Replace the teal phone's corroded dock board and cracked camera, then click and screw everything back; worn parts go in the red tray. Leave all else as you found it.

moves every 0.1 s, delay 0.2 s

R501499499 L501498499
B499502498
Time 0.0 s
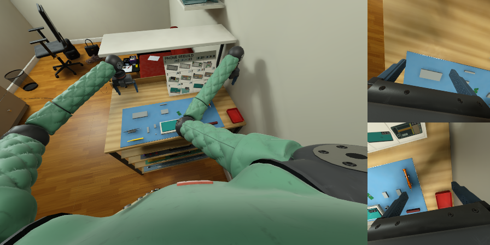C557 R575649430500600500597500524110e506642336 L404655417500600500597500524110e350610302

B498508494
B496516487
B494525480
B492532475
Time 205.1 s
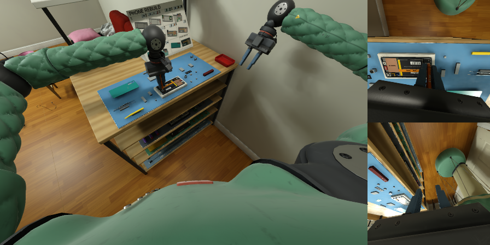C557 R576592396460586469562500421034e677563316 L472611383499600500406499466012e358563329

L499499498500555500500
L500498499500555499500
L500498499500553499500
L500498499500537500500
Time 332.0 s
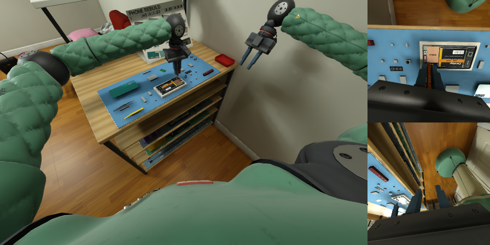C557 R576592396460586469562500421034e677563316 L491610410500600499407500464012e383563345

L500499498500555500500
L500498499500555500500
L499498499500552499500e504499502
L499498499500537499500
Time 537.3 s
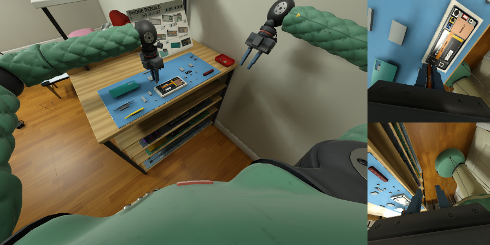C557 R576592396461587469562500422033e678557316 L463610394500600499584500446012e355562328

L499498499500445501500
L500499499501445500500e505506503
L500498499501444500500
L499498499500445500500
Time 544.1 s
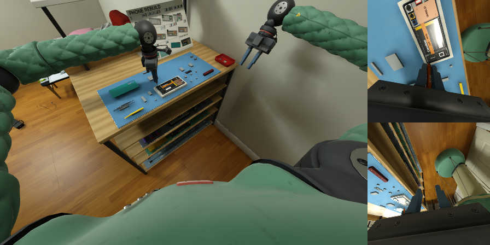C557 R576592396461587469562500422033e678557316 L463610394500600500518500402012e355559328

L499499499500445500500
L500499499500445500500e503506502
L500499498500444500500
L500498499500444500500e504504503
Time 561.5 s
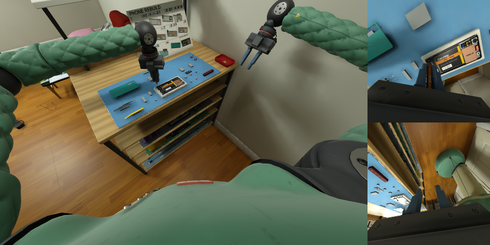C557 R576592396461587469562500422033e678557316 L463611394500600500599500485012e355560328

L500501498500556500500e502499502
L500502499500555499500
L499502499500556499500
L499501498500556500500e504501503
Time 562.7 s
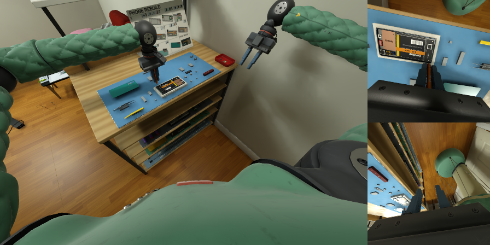C557 R576592396461587469562500422033e678557316 L463611394500600500413500451012e355557327

L499501499499556500500
L499501498500555500500
L499501498500552500500e504501503
L499502498500540500500
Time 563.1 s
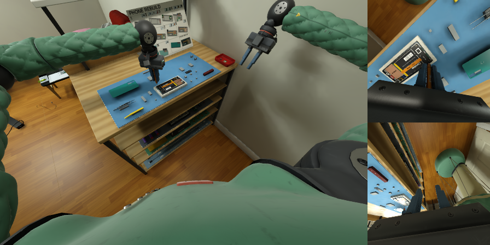C557 R576591396461587469562500422033e678557316 L463610394500600500405500532012e355555328

L499502499500524500500
L499501499500512500500
hold
hold
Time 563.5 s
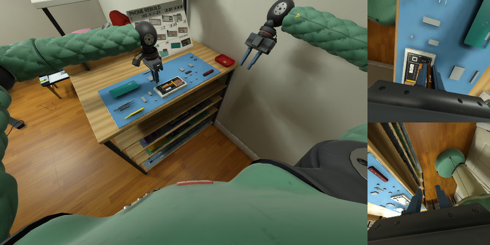C557 R576592396461587469562500422033e678557316 L463611394500600500438500579012e355555328

hold
L499496498
L500490499
L504487501500496500500
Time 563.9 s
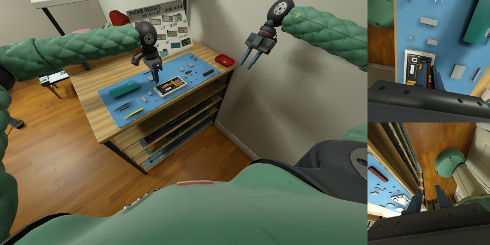C557 R576592396461587469562500422033e678557316 L463611394500600500441500581012e355555328

L511488504500491500500
L522493509500482500500e525497519
Re497501505 L532497515500474500500e532499525
L540498520500467500500e540502527
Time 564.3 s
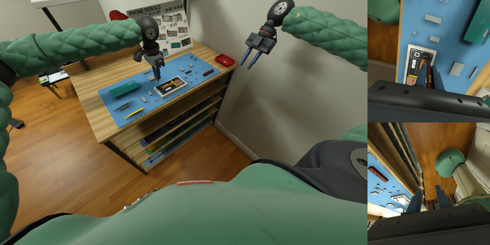C557 R576592396461587469562500422033e678557316 L467607396500600500433500574012e357553329

L546497522501462500500e547503529
Re497504505 L547499522501461500500e550503529
L547499522501462500500e551503526
L547499522501461500500e554504525
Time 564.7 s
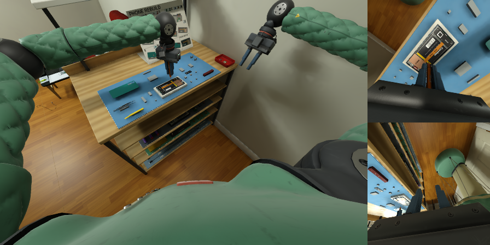C557 R576593396461587469562499422033e678557316 L484607404500600499405500532012e372553340

Re497502505 L547497522501461500500e554503523
L546498522501461500500e554504519
L546497522501462500500e556503517
L548499522501461500500e560502516
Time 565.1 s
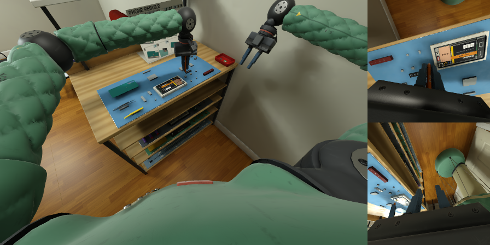C557 R576592396461587469562500422033e677557316 L505606414500600499403499475012e393552349

Re497507505 L546499522501462500500
L543498521501464500500
L538496518501468499500
L528501513501475499500
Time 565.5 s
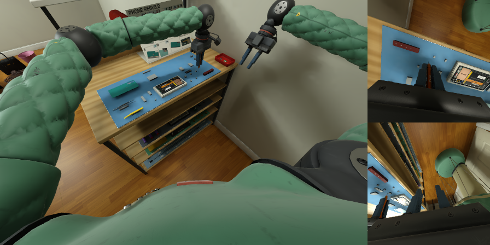C557 R575592396461587469562500422033e677558316 L525607425499600499433499426012e416552356

L520502510501482500500
L511507505501490500500
L504510501501496500500
L501509499
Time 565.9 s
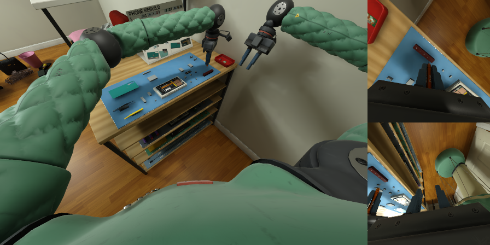C557 R575593396461587469562500422033e677558316 L537608431500600500461499408012e431553358

L500506499
hold
hold
hold
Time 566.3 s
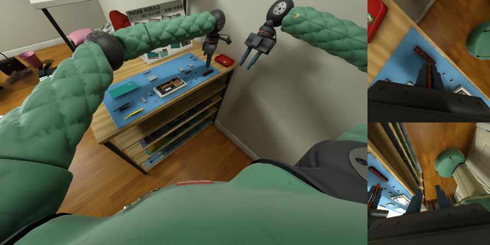C557 R575593396461587469562500422033e677558316 L537612431500600500463500407012e433555358

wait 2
L498498498
hold
L499498499
hold
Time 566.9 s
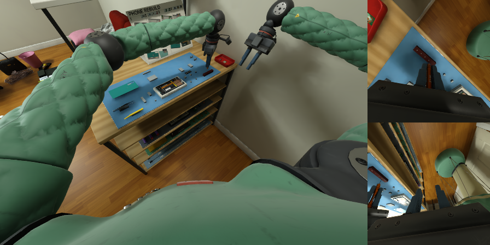C557 R575593396461587469562500422033e677558316 L537612431500600500463500407012e433555358

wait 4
L499499498
L499500498
L499501499
L500501499
hold
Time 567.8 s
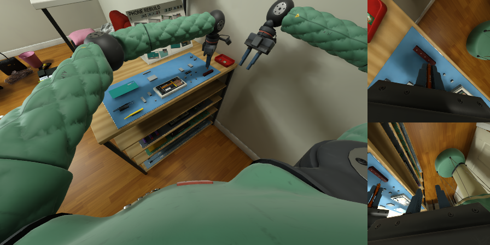C557 R575593396461587469562500422033e677558316 L537613431500600500463500407012e433556358

L499499498
hold
L499499499
hold
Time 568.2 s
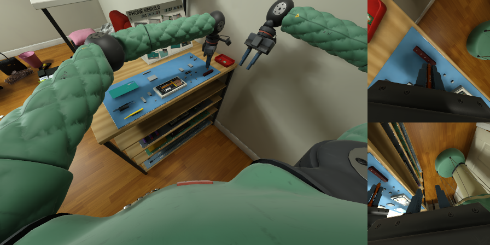C557 R575593396461587469562500422033e677558316 L537613431500600500463500407012e433556358

hold
L499498499
L499497499
L499495499
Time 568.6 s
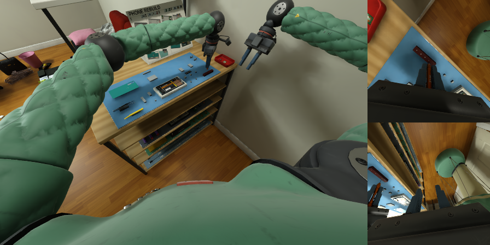C557 R575593396461587469562500422033e677558316 L537613431500600500463500407012e433556358

L500494498
hold
hold
hold
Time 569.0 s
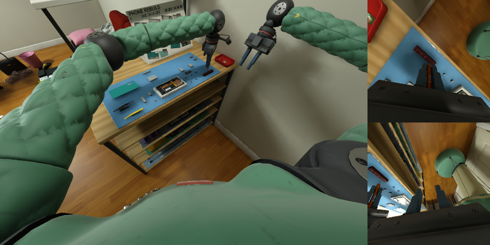C557 R575593396461587469562500422033e677558316 L537612431500600500463500407012e433555358

hold
hold
hold
L499495499
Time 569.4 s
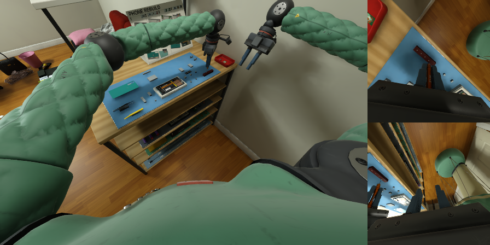C557 R575593396461587469562500422033e677558316 L537612431500600500463500407012e433555358

L499492499
L499490499
L499491498
L499493498
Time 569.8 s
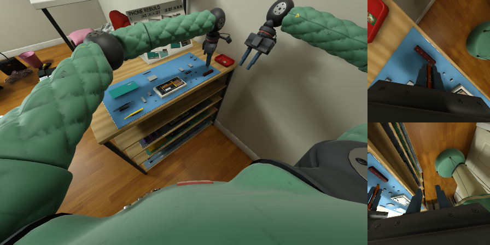C557 R575593396461587469562500422033e677558316 L537610431500600500463500407012e433555358

hold
hold
hold
hold
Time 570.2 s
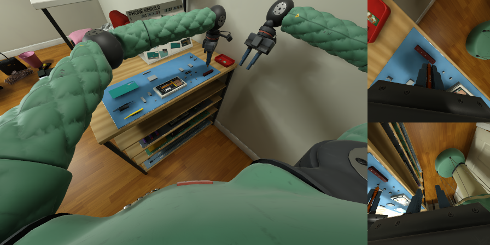C557 R575593396461587469562500422033e677558316 L537609431500600500463500407012e433554358

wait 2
L499494499
L498490498500498500500
L494492495500492500500
L489495492500485500500e496500500
Re498502504 L482497489500475499500e487502500
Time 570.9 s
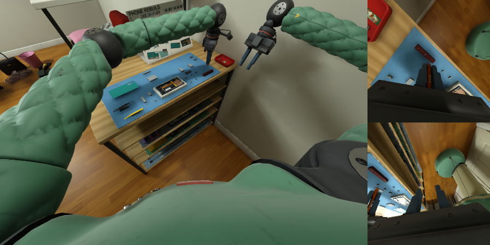C557 R575593396461587469562500422033e677558316 L537607431500600500466500406012e432553358

L477498486500467499500e479504498
L474498484499463500500
L473499483499462500500
L473498483500462500500
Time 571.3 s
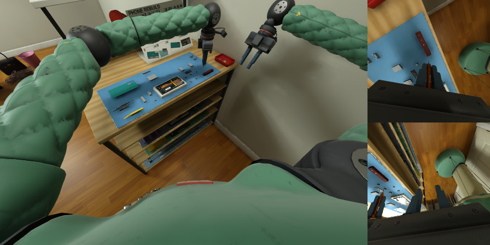C557 R575591396461587469562500422033e677557316 L529605426500600501506501400012e423551357

L473499483500461500500e476505495
L473498483499461500500e478504495
L473498483499461500500e477503494
L473500483499461500500e478505494
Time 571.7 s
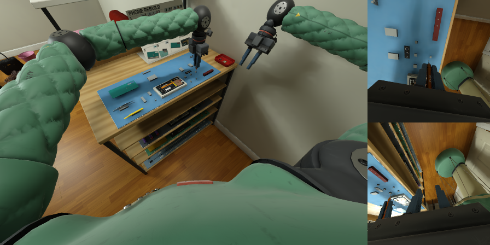C557 R575593396461587469562500422033e677558316 L517607419500600501560500420012e409554354

Re498503504 L474498484500461500500
L474498484500461500500
L473498483500462500500
L472500482499461500500
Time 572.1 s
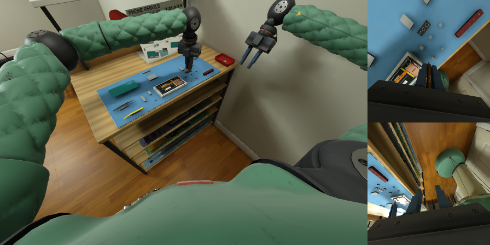C557 R576592396461587469562500422033e677557316 L506606412500600501595500467012e396553351

L473498483499461499500
L474499483500461500500
L473499483500461500500e479502490
L473499483500460500500
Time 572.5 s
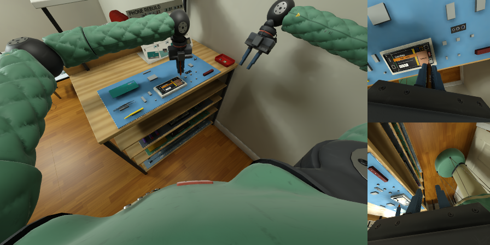C557 R576592396461587469562500422033e677557316 L495606405501600500597499525012e384555346

L473498483500461500500
L473498483499461500500
L472499482499461500500
L474499483500462500500e480502487
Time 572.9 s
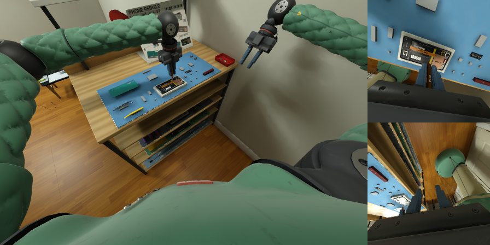C557 R576591396461587469562500422033e677557316 L483605398500600501566500575012e373554340

L476499485500465500500e481502487
L480498487500471500500e486502490
L485500490500478500500e492504494
L490502494500486500500e495505496
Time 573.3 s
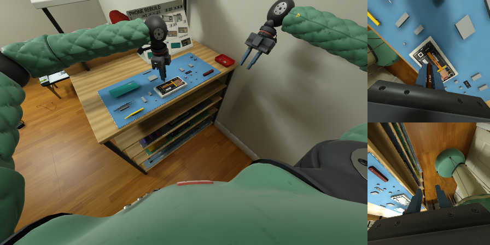C557 R576592396461587469562500422033e678557316 L473607392500600500518500598012e362556333

L494505496500492500500
L497506497
L499506498500499500500
hold
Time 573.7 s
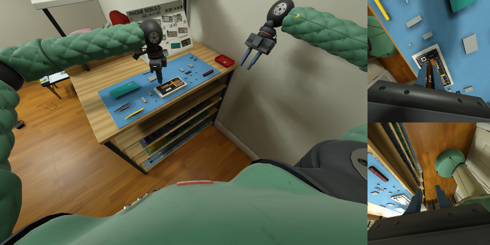C557 R576593396461587469562500422033e678557316 L469609390500600500500500600012e358557330

L499499499
hold
hold
L500499499
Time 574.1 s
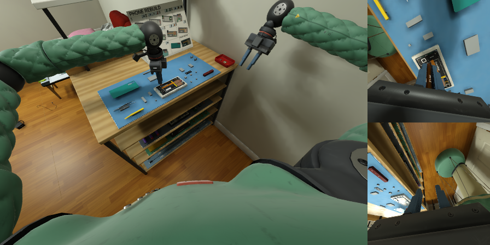C557 R576593396461587469562500422033e678557316 L469610390500600500499500600012e358558330

hold
hold
hold
hold
hold
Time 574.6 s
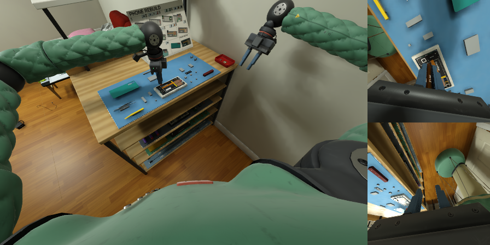C557 R576593396461587469562500422033e678557316 L469610390500600500499500600012e358558330

hold
L499499498500499500500
L500500498500497500500
L500500499500494500500
L500499499500490500500
L499499499500486500500
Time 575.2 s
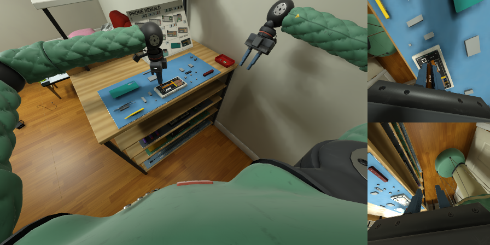C557 R576593396461587469562500422033e678557316 L469610390500600500496500600012e358559330

L499499499500486500500
L499498499500491500500
hold
hold
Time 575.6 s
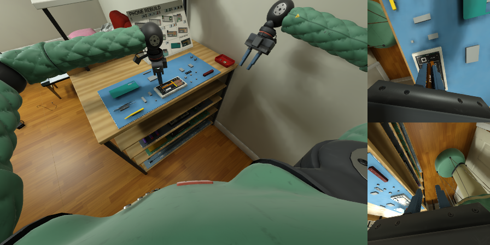C557 R576593396461587469562500422033e678557316 L469611390500600500478500597012e358559330

hold
L500501499
L500502499500505500500
L500501498500525500500e502500502
L500500499501544500500
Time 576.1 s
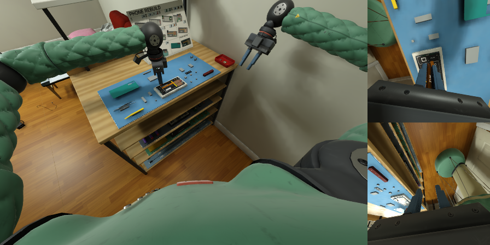C557 R576593396461587469562500422033e678557316 L469611390500600500477500597012e358560330

L500500499500553500500
L500500499500555499500e504499503
L500500499500556499500
L499500499500555500500
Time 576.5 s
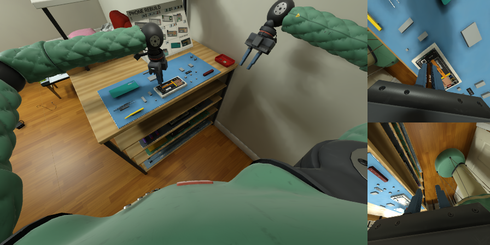C557 R576592396461587469562500422033e678557316 L470611390499600500531500595012e358559330

L500500499500555500500e504500503
L500500499500555500500
L500500499500555500500
L499500499500555500500e504501503
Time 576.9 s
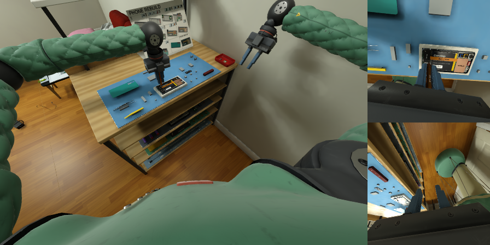C557 R576592396461587469562500422033e678557316 L470610390500600500592500540012e358556330

L499500499500556500500
L499500499500555500500
L499499499500555500500e504500503
L499499499500555500500
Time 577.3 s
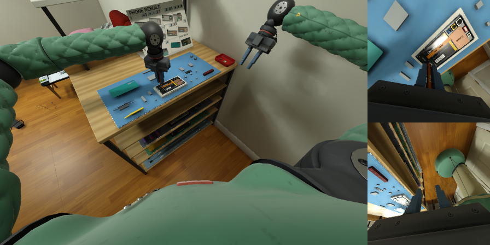C557 R576592396461587469562500422033e678557316 L470610390500600500592500460012e358555330

L500500498500555500500
L500499498500555500500e504500503
L500499498500556499500
L499500498500554499500
